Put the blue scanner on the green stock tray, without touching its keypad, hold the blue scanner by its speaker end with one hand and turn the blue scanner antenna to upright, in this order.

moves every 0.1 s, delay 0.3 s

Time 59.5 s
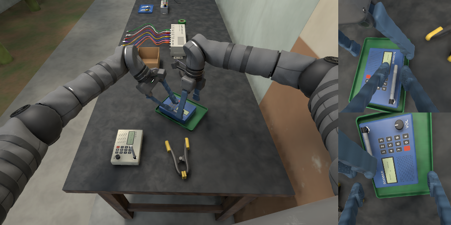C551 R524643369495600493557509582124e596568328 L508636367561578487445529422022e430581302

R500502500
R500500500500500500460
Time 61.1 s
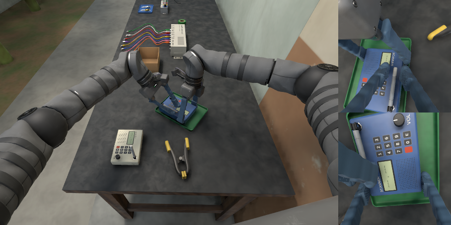C551 R524650369495600493557509582099e596572328 L511642367561578487445529422022e432583302

hold
L501502500500500500485
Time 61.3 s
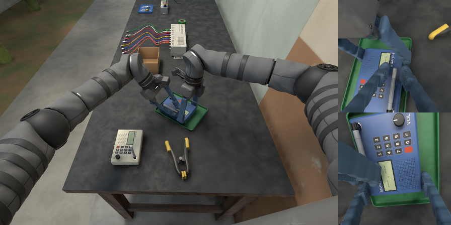C551 R524650369495600493557509582099e596572328 L512644367561578487445529422022e433584302

hold
hold
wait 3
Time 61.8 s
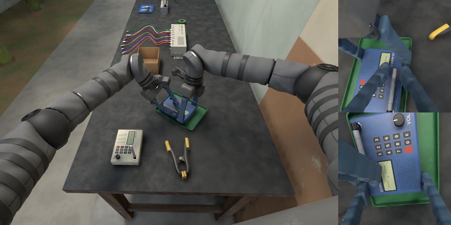C551 R524650369495600493557509582099e596572328 L512644367560579487445529422022e434584302

hold
hold
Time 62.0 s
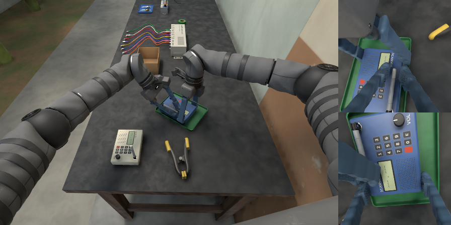C551 R524650369495600493557509582099e596572328 L512644367560579487445529422009e434584302

L500496500500498501497
L499491501501495502500
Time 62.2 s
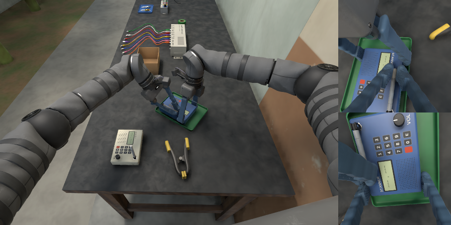C551 R524650369495600493557509581099e596572328 L512644367561579487445529422007e434584302

L498486502502493503500
L497483503503492504500
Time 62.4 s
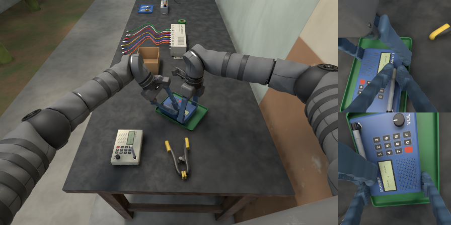C551 R524650369495600493557509581099e596572328 L512644367561579487445529422007e434584302

L496482504503491504500
L494481505503491504500
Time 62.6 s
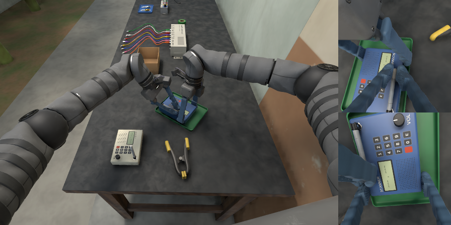C551 R524650369495600493557509582099e596572328 L512643367560579488447529420006e433584301

L491481507503491504500e487495499
L489480509503491505500
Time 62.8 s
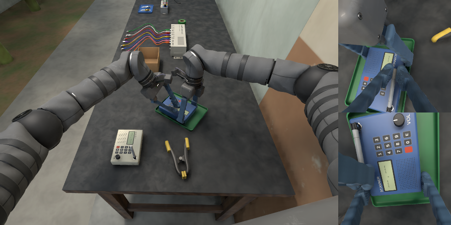C551 R524650369495600493557509582099e596572328 L511640367558581494451529418006e429584301

L486481511503492505500
L484483511502492505500
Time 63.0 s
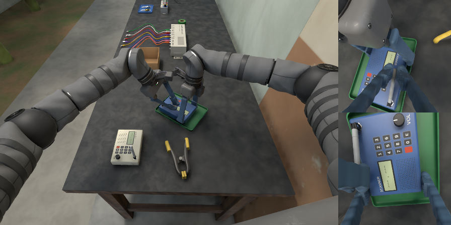C551 R524650369495600493558509581099e596572328 L510637368556583498455529415006e426583301

L482485512502493505500
L481487513502494506500
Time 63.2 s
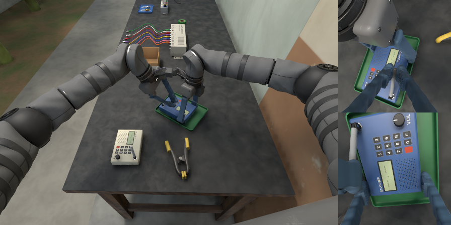C551 R524650369495600493558509581099e596572328 L509634369554584502458529414005e424582300

L480491514502495506500
L482493514502496506506
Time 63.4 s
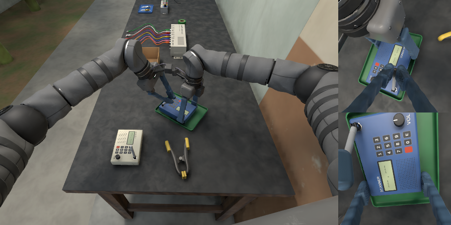C551 R524650369495600493558509581099e596572328 L507631371552585506461529413005e422580301

L483496512502497505500
L489497508
